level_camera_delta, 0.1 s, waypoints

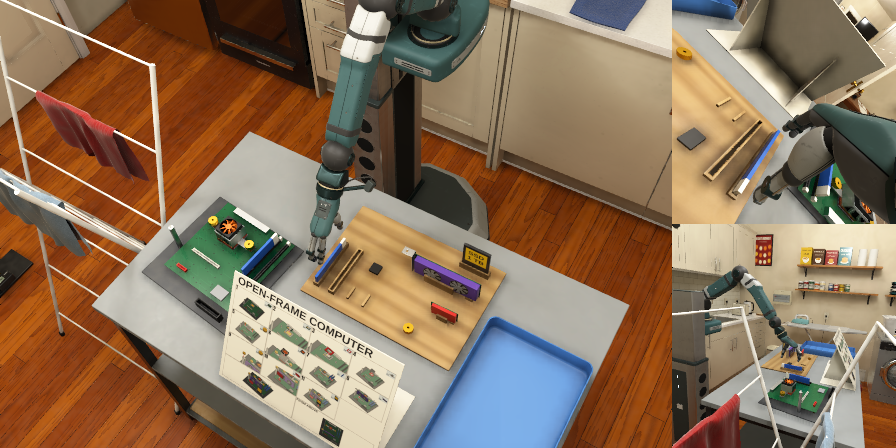R -150 1449 950, 1 100 2, -50 2 -87, 93, tips 15 -7 124, 21 101 126, 4 100 126. Base. Camera 1547, -8 82 57, 100 9 0

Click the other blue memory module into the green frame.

R501504500500500500503t500498499i500502499m500503499 B500500500
